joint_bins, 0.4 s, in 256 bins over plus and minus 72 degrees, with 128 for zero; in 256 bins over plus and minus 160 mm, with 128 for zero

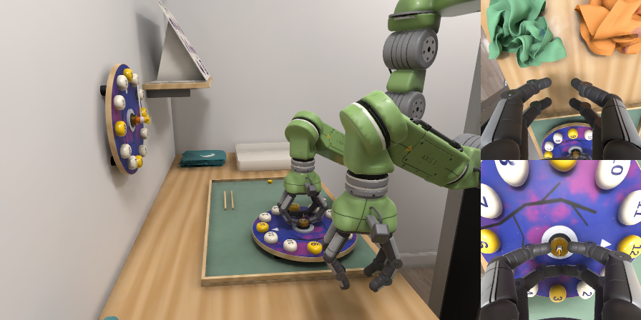R joints -29 3 29 85 110 159 136, 443 8 47, 0 0 -100, 100 7 0, 20, tips 18 -20 130, 18 16 131, -18 7 127, -18 -7 127. L joints 22 -26 83 59 113 156 -100, 431 339 122, 0 0 -100, 98 -18 0, 29, tips 19 23 147, 18 -23 146, -18 -23 146, -18 22 146. Torso joints 699. Base. Camera 643 784 463, -5 -96 -29, -100 6 -2

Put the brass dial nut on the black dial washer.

128 128 128 129 127 129 132 11 128 128 128 128 128 128 128 128 128 128 128 128 128 128 128 128 128 128 128 59 128 128 128 128 128 128 128 128 128 128 128 128 128 128 128 128
